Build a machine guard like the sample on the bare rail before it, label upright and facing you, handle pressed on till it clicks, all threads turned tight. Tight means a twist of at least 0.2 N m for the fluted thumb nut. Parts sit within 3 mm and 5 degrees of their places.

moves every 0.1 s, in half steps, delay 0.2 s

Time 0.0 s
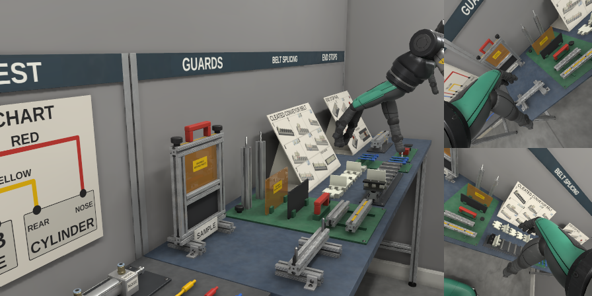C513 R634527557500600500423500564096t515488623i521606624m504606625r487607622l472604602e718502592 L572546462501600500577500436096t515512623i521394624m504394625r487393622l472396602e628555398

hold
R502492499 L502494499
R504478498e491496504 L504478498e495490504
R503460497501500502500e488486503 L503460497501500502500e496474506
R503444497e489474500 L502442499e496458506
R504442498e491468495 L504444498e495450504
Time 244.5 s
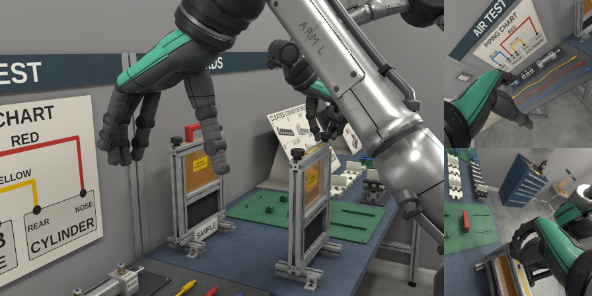C513 R554545487505600504595494529019t516529624i525563626m506562625r490543556l478542551e606472483 L483526356501600500586499448096t515512623i521394624m504394625r487393622l472396602e545538303

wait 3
Rt501508498i499495499m500497499
R500498500500498500500t500502500i500499500m500499500
R500498500500490500500t500499500i500501500m500501500
R500498500498480499500t500499500i500501500m500501500e504502514
R500500500498462499500t500498500i500502500m500502500e509508530
R502500501497440497500t500498500i500502500m500503500
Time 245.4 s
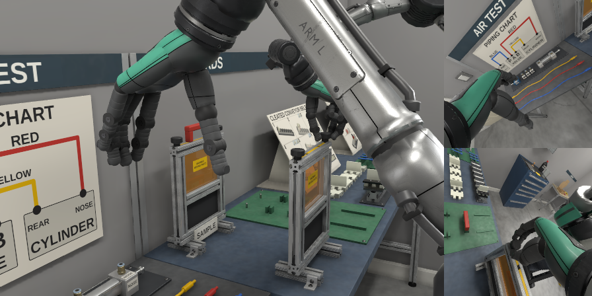C513 R555545487505600504595494532021t515528625i525564626m506563626r490543556l478542551e606472483 L483526356501600500586499448096t515512623i521394624m504394625r487393622l472396602e545538303

R502500501495414496500t500493499i500507499m500508499r500499502l500499501
R500498500495396496500t500495500i499506500r500496504l501497503
R500500500494388495500t500497500i499504500r500499505l500499504
R500500500494386495500i499501500r500499503l500499503
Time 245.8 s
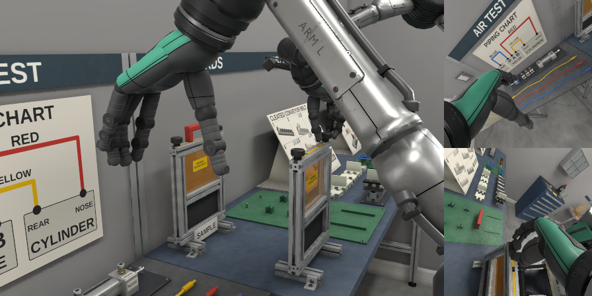C513 R555545487505600503575494565028t515524624i525568626m506568625r490543556l478542551e610472488 L483526357501600500586499448096t515512623i521394624m504394625r487393622l472396602e545538304

R502500501494384495500r500501505l500501504e571520575
R502500501494384495500e575544596
R502500501493384497500
R499500502493384497500r500500502l500500501e584574593
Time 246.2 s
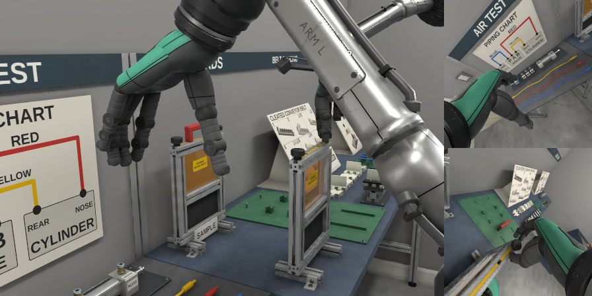C513 R554545487506600503506496600036t515521624i524572626m506572625r490541561l478540556e622472497 L483526356501600500586499448096t515512623i521394624m504394625r487393622l472396602e545538303

R500500500495384496500
R502500501495386496500r500499501
R502500501494386495500r500499501l501499501
R500500500492384494500l501499502
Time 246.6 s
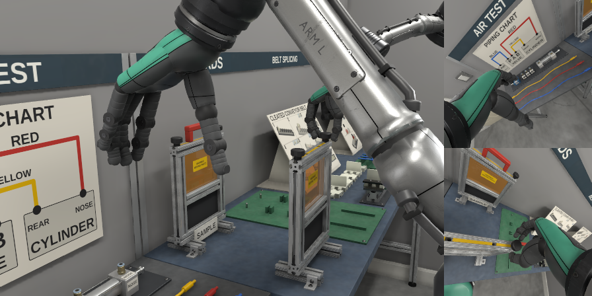C513 R554545487506600503432501574036t515521624i524572626m506572625r490541565l478540558e638485516 L483526356501600500586499448096t515512623i521394624m504394625r487393622l472396602e545538304

R499500502491384495500l501499501e548566526
R499502502491384495500
R499500502491384495500
R498500499491384495500
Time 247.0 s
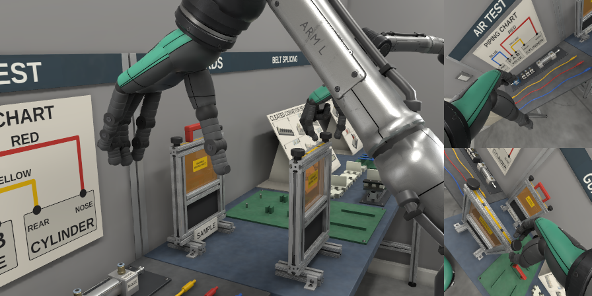C513 R555545487506600504400506503036t515521624i524572626m506572625r490540566l479539560e651501524 L483526356501600500586499448096t515512623i521394624m504394625r487393622l472396602e545538303

R498500499492384494500e447510506
R498500499492382494500
R498498499491382495500
R498500499491382495500e403504489
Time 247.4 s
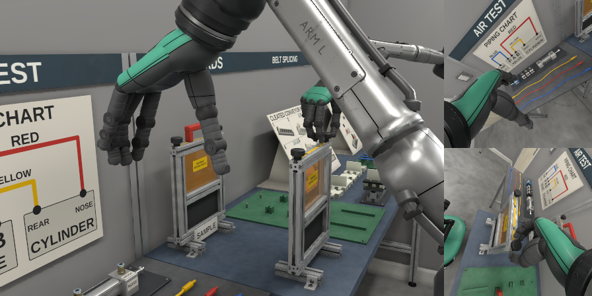C513 R555545487505600505428507431036t515521624i524572626m506572625r490540566l479539559e647507527 L483526356501600500586499448096t515512623i521394624m504394625r487393622l472396602e545538304

R500500500494382495500
R500500500494384495500e397494472
R498500499495384493500e401494464
R498498499495386493500e408488457
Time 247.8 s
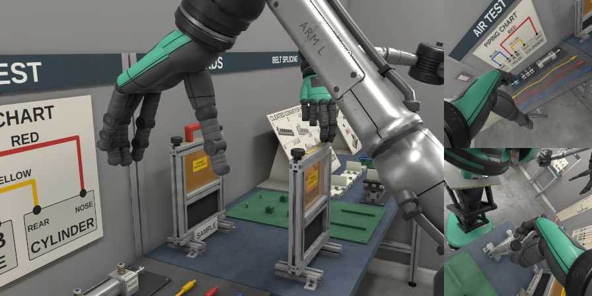C513 R555545487505600504500504400036t515521624i524572626m506572625r490540566l479539559e629507525 L483526357501600500586499448096t515512623i521394624m504394625r487393622l472396602e545538304

R500500497497392495500e424478454
R500500497497402495500e446430439
R500500500498418496500e465402428
R502496501500438497500e480410433
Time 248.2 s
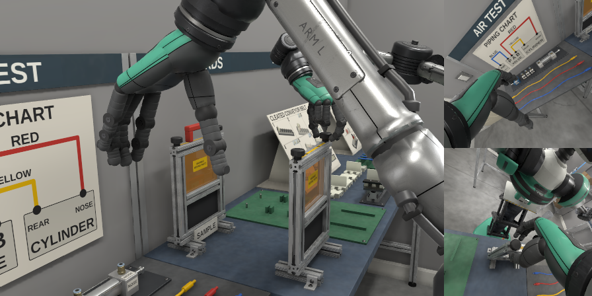C513 R554545487505600503570499429036t515521624i524572626m506572625r490540566l479539559e611505517 L483526356501600500586499448096t515512623i521394624m504394625r487393622l472396602e545538303

R502498501498460499500e489448456
R500498503498480499500
hold
hold
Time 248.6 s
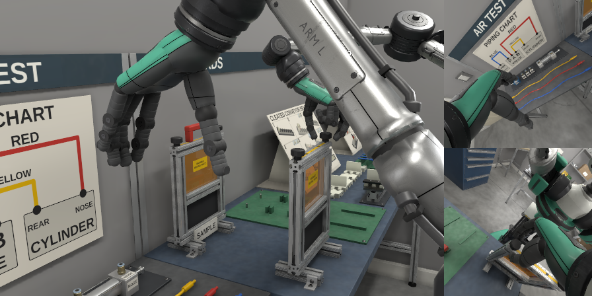C513 R554545486505600504594496467036t515521624i524572626m506572625r490540566l479539559e607490505 L483526356501600500586499448096t515512623i521394624m504394625r487393622l472396602e545538304

R500500500
hold
hold
R500500497
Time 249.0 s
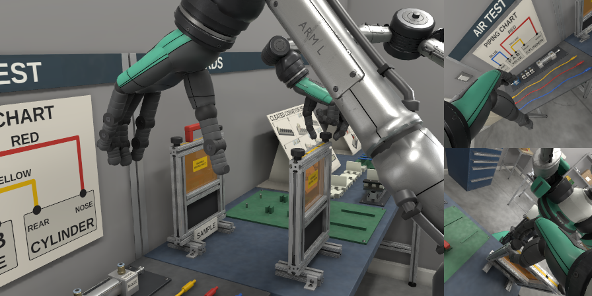C513 R554545487505600503595496469036t515521624i524572626m506572625r490540566l479539559e606489505 L483526357501600500586499448096t515512623i521394624m504394625r487393622l472396602e545538304

R500502497
hold
hold
hold
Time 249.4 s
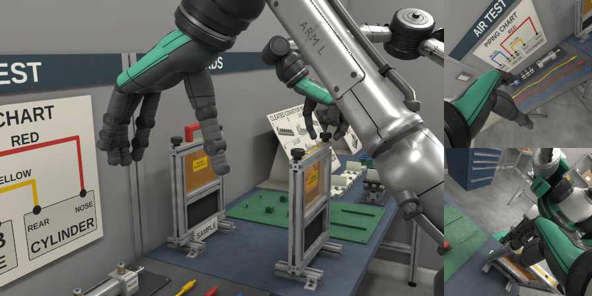C513 R554545487505600503595496469036t515521624i524572626m506572625r490540566l479539559e606489505 L483526356501600500586499448096t515512623i521394624m504394625r487393622l472396602e545538303

Rt500505500i500494500m500496500
hold
Rt500505500i500494500m500496500
Rt500504500i500494500m500496500
Rt500504500i500494500m500496501
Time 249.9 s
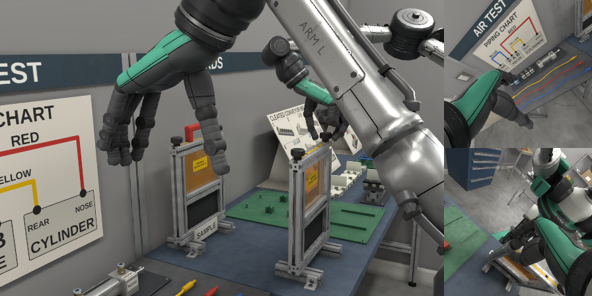C513 R554545486505600503595496469027t515526624i524567626m506569625r490540566l479539559e606489505 L483526356501600500586499448096t515512623i521394624m504394625r487393622l472396602e545538304

Rt500499500i500499499m500496500
Rm500495500
Rm500495500
Rm500495500
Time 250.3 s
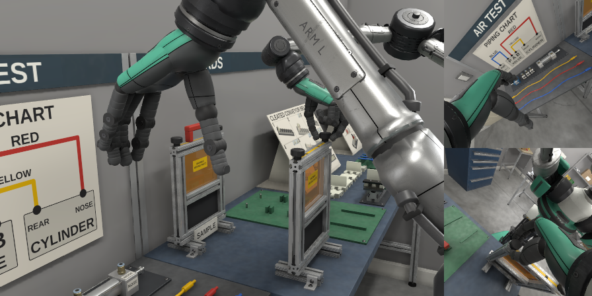C513 R554545486505600503595496469023t515526625i524565626m506564625r490540566l479539559e606489505 L483526356501600500586499448096t515512623i521394624m504394625r487393622l472396602e545538304

Rt500505499i499498500m500499499
Rt500510498i499496499m500498498r500500497l500500498
Rt500512498i499495499m500497498
R500500500500506500500t500508498i500496499r500500497l501500497
R500500500502522501500r500500497
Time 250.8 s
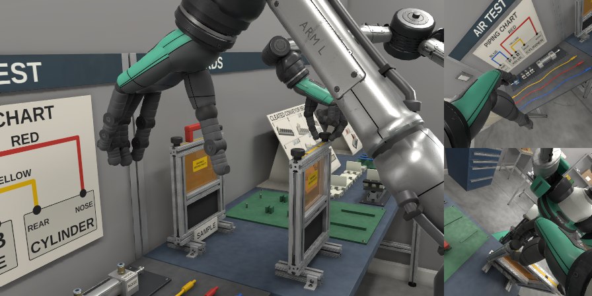C513 R554545486505600503595496469021t515527624i523565625m506562625r490540565l479539559e606489505 L483526356501600500586499448096t515512623i521394624m504394625r487393622l472396602e545538303

R500500500503548503500l501501498
R502500501505582504500t501507499r500500497l500500498e536522542
R502502501506606505500e557536561
R502502501506616505500t502507499i499495499r500500497l500500498e576544568
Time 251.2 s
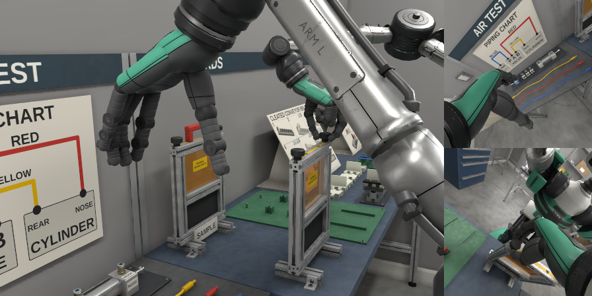C513 R554545486505600504589497455020t514528624i524564625m506562625r491540562l479539556e607490506 L483526356501600500586499448096t515512623i521394624m504394625r487393622l472396602e545538304

R502500501505618507500t503509498m500496498l500501498e588546566
R502500501505620507500t503510497m500495498r499501498l500501498
R502500501505620507500t503511497i499495498e604530543
R501500498506620505500r500501499l500501499
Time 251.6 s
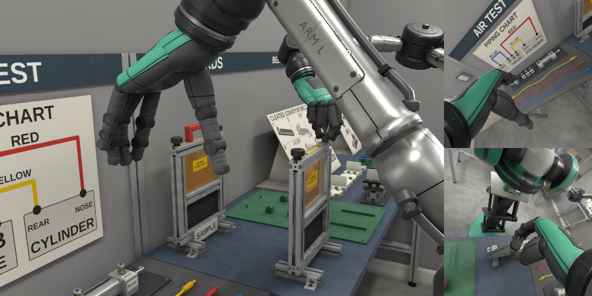C513 R554545487505600505534502406020t514528624i524564625m506562625r491540559l479540553e621497518 L483526356501600500586499448096t515512623i521394624m504394625r487393622l472396602e545538304

R501500498506620505500m500496499r500501499l500501499
R501500498508620506500e596492502
R500500500508616506500
R501500498508612506500r500501499e562474486
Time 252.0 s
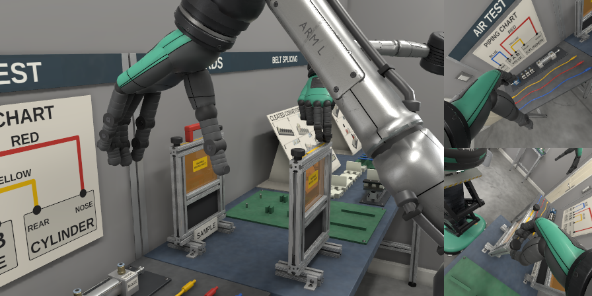C513 R554545487506600504454506411019t515528624i524563625m506561624r490541557l478541552e640501525 L483526356501600500586499448096t515512623i521394624m504394625r487393622l472396602e545538304

R501502498508610506500
R501500498508606506500e516476487
R498500499506606505500e484486495
R498500499507610503500e455482495
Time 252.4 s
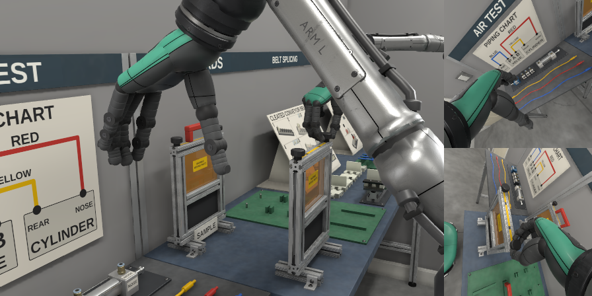C513 R554545487506600503405507470019t515528624i524563624m506561625r490542556l478541551e653497523 L483526356501600500586499448096t515512623i521394624m504394625r487393622l472396602e545538304

R498500499509616505500
R497500498509618505500t504512497r499501500
R497498497509618505500
R500498497509620505500e399430432
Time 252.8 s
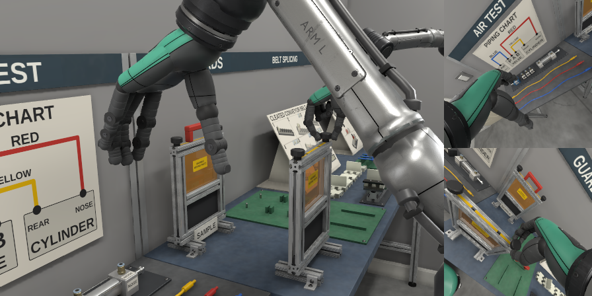C513 R555545487506600502410504543019t514528624i524563624m506561625r490542556l478541551e647492521 L483526357501600500586499448096t515512623i521394624m504394625r487393622l472396602e545538304

R498498499510620503500
R498498499509620502500e402452421
R498500499509618502500e412468424
R500498497507620503500
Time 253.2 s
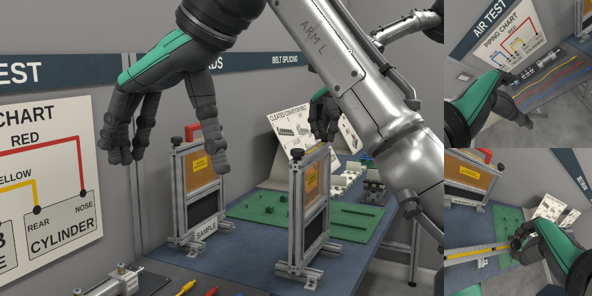C513 R554545487504600503470499595019t515529624i524564625m506562625r489543556l478541551e629479509 L483526356501600500586499448096t515512623i521394624m504394625r487393622l472396602e545538304

R501500498507620503500e429500448
R500500500506620502500t503510498i498493499e440494444
R500498500506616502500
R500498500506598502500e465492451
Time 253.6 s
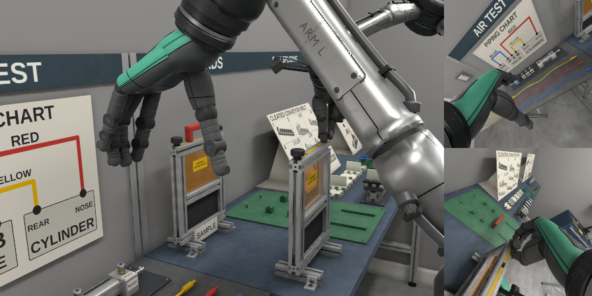C513 R554546486504600503549495587019t516529624i524565625m506562625r489543556l478541551e613476497 L483526356501600500586499448096t515512623i521394624m504394625r487393622l472396602e545538303

R502500501504574501500e477478433
R500498500504542501500e489476437
R500498500502518501500
Rt502508498i499494498m500497499
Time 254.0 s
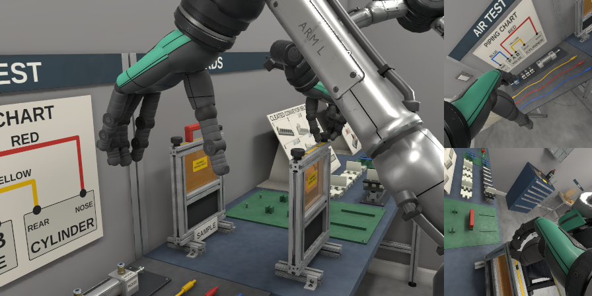C513 R554546487505600503593494536019t516529624i524564626m506562625r489543556l478541551e606473486 L483526356501600500586499448096t515512623i521394624m504394625r487393622l472396602e545538303

Rt502506498
hold
Ri499495498
Rm500498499
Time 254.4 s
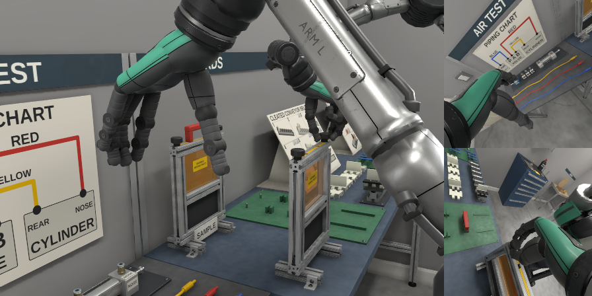C513 R554545486505600504596494529020t516528624i524564625m506562625r489543556l478541551e605472482 L483526356501600500586499448096t515512623i521394624m504394625r487393622l472396602e545538304

R500498503
hold
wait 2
Rt501504499i500497499m500499499
R502498501500496500500t500501500i500499500m500499500
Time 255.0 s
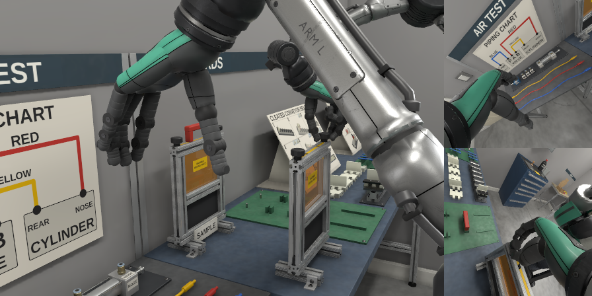C513 R554545487505600504596494529020t516528624i524564625m506562625r489543556l478541551e605472482 L483526356501600500586499448096t515512623i521394624m504394625r487393622l472396602e545538304

R502498501498490499500t500499500i500501500m500501500
R500498500498480499500t500499500i500502500m500502500e505504517
R500498500498462499500t500498500i500503500m500503500e509508533
R502500501497440498500t500498500i500503500m500503500
R502500501495414496500t500495500i500505500m500508500r500499502l500499502
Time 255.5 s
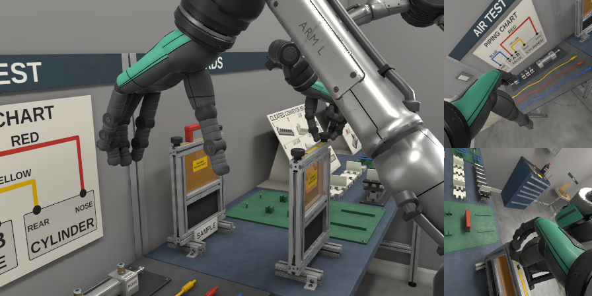C513 R554545487505600503593494535023t516526624i524566625m506563625r489543556l478541551e606472483 L483526356501600500586499448096t515512623i521394624m504394625r487393622l472396602e545538304

R500500500495396496500t500497500r500500504l500499503
R501498498495388496500r500498506
R501498498494386495500r500499503l501499505
R502500501494384495500t499500500r500500502e571520575
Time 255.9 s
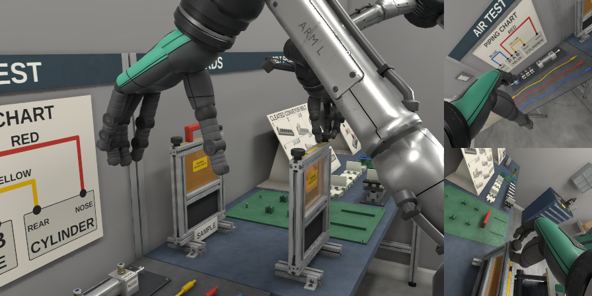C513 R554545487505600503562494579033t516522624i524571625m506570625r490542558l478540553e612471489 L483526356501600500586499448096t515512623i521394624m504394625r487393622l472396602e545538304

R502500501494384495500r500500502l501499504e575546596
R500502503493386497500l500500502
R499500502493386497500r500500502e584574593
R500500500494384495500r500500502l500500501
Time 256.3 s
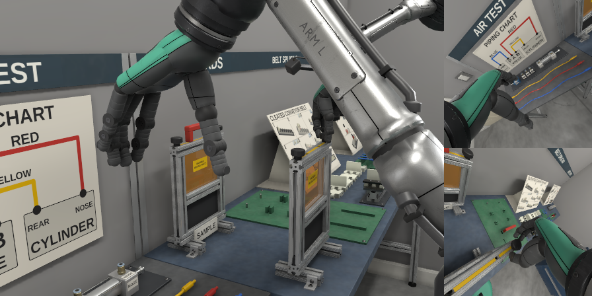C513 R554545487506600503486497599035t515522624i524572625m506572625r490541563l479539558e625474503 L483526356501600500586499448096t515512623i521394624m504394625r487393622l472396602e545538304

R502500501495384496500
R502500501494384495500r500499501
R500500500493386497500e568574537
R499500502491386495500r500499501
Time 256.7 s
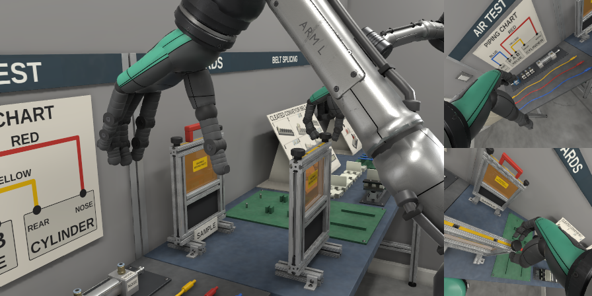C513 R554545487506600504419502559035t515522624i524572625m506572625r490541565l478539560e642490519 L483526356501600500586499448096t515512623i521394624m504394625r487393622l472396602e545538304

R500502500491384495500
R499500502492384494500
R499500502492384494500e471522510
R498500499491384495500
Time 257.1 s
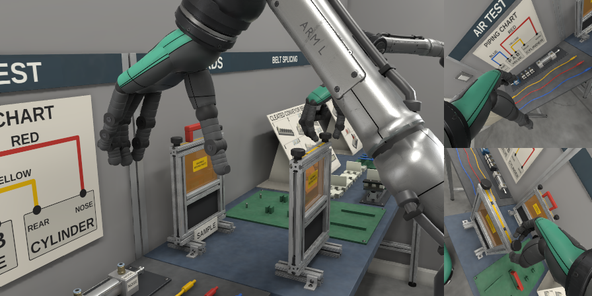C513 R555545487505600504401506484035t515522624i524572625m506572625r490540566l478539560e652503525 L483526356501600500586499448096t515512623i521394624m504394625r487393622l472396602e545538304

R498500499491382495500
R498500499491382495500e413506497
R498500499492382494500
R498500499494384495500e398498480
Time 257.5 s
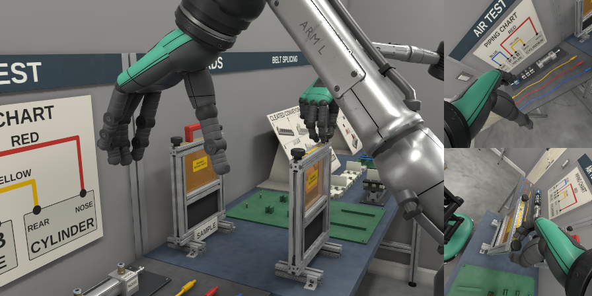C513 R555545487505600504442506419035t515522624i524572625m506572625r490540566l478539560e643507527 L483526356501600500586499448096t515512623i521394624m504394625r487393622l472396602e545538304

R498500499494384495500
R498498499494384495500e401494464
R501500498495384493500e406490458
R501500498497392495500e422472453
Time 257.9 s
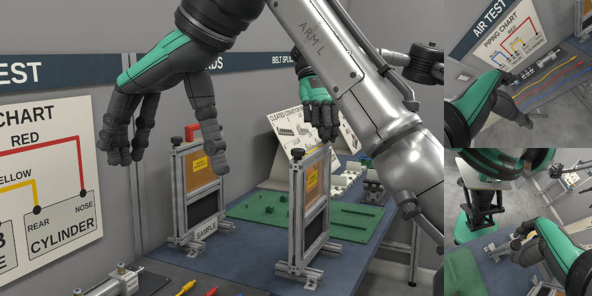C513 R554545487504600503518503402035t515522624i524572625m506572625r490540566l478539560e624507524 L483526356501600500586499448096t515512623i521394624m504394625r487393622l472396602e545538304

R500500497497402495500e445434441
R500498500498418496500e464404430
R502496501500438497500e480414435
R503496503498460499500e489446456
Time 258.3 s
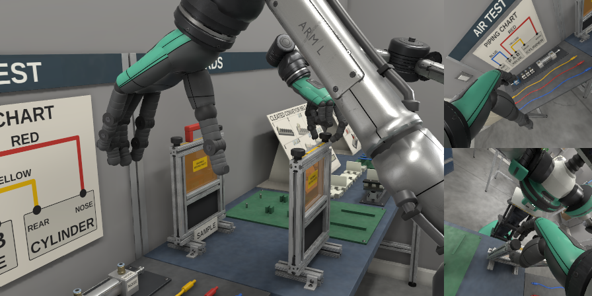C513 R554546487505600503580498440035t515522624i524572625m506572625r490540566l478539560e609502515 L483526356501600500586499448096t515512623i521394624m504394625r487393622l472396602e545538304

R502498501498480499500
hold
hold
hold
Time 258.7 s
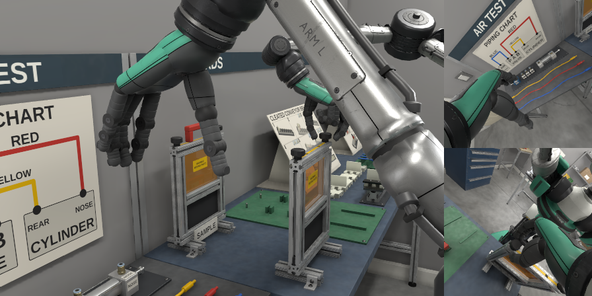C513 R554545487505600503595496468035t515522624i524572625m506572625r490540566l478539560e606489505 L483526356501600500586499448096t515512623i521394624m504394625r487393622l472396602e545538304

Rt500502500i500498500m500498500
Rt500504500i500496500m500495500
Rt500504500i500496500
Rt500504500i500496500m501495500
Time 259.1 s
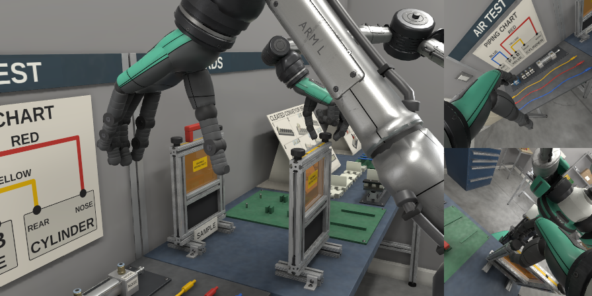C513 R554545487505600503595496469034t515523624i524571625m506572625r490540566l478539560e606489505 L483526356501600500586499448096t515512623i521394624m504394625r487393622l472396602e545538304

Rt500503500i500496500m501495500
Rt500503500i500496500m500495500
Rt500499500i500495500m500499500
Rt500501500i499500500m500499499
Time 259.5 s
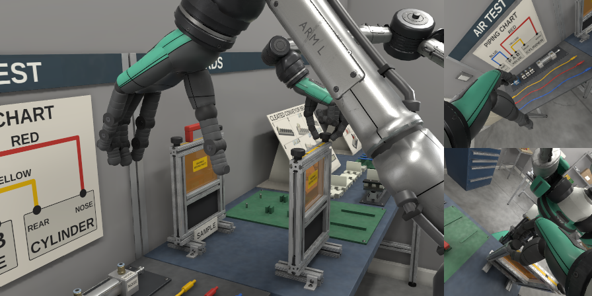C513 R554545487505600503595496469024t515527624i524566625m507565626r490540566l478539560e606489505 L483526356501600500586499448096t515512623i521394624m504394625r487393622l472396602e545538304

Rt501506498i499499499m500497498r500500499l501500499
Rt501510498i499498499m500496499r500500497l501500497
R500500500500502500500t501508498
R500500500502514501500r500500497l501500497
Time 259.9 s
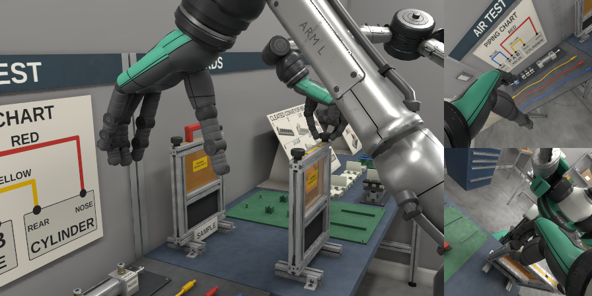C513 R554545487505600503595496469022t515528624i524565625m507564625r490540566l479539559e606489505 L483526356501600500586499448096t515512623i521394624m504394625r487393622l472396602e545538304

R502500501502532501500i500496499m499495498r500500497
R502500501503564503500t500507499l501500498e527514530
R502502501505596504500t500506499r500500497l500500498e548528552
R500502500506614505500e567538564
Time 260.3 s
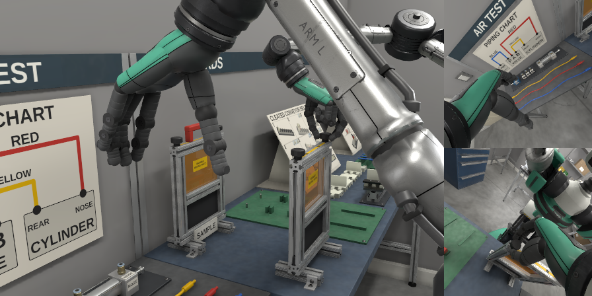C513 R554545487505600503589497455021t515528624i524564625m506564625r490540562l479539556e607490506 L483526356501600500586499448096t515512623i521394624m504394625r487393622l472396602e545538304

R502500501506618505500t501507498m500496499r500501497l500501498e581542565
R502500501506618505500t501509498l500501498e592542558
R502500501506620505500t502510497i499497499m500495498r500501498
R500500500506620505500r500501498l500501499e606508528
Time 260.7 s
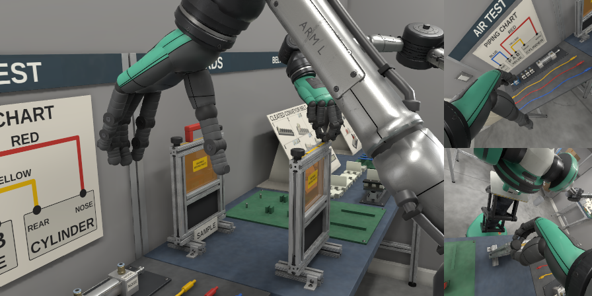C513 R554545487505600504533502406020t514528624i524564625m506563625r490540559l479540553e619496517 L483526356501600500586499448096t515512623i521394624m504394625r487393622l472396602e545538304

R501500498506618505500l500501499
R503500500506618505500r500501499
R503500500508618506500r500502499l500501499
R500500500508616506500
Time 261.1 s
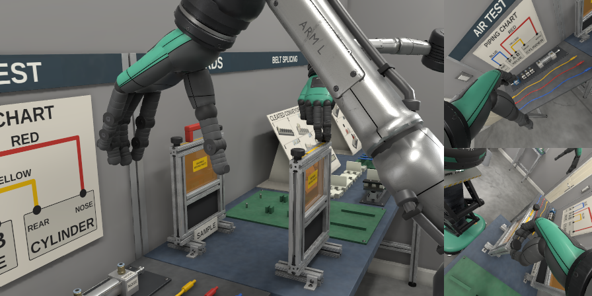C513 R554545487506600504454506411020t515528624i524563625m506563625r490541557l478541551e639499524 L483526356501600500586499448096t515512623i521394624m504394625r487393622l472396602e545538304

R500500500506612505500
R500500500506608505500e524476486
R500500500506606505500e499484492
R500500500507608503500e468488498
